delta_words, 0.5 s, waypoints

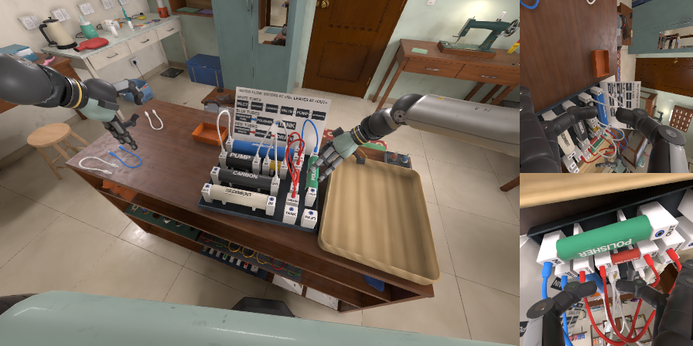R 214 515 491, -61 78 13, -36 -13 -93, 24, tips 0 -22 129, 23 103 129, 0 20 130, -23 103 129. L -340 307 480, 26 68 69, 35 -73 59, 23, tips 0 21 129, 23 -102 129, 0 -20 131, -23 -103 129. Base. Head 6 50. Camera 1474, 0 77 63, 100 0 0

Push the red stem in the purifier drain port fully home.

R left 22 up 9 near 96 tipaway 1 cw 12 tipright 2 open 1t500499500i500501500m500500500r500499500 L right 1 up 1 near 2 open 1t500500500i500500500m500499500r500500500 B500500500
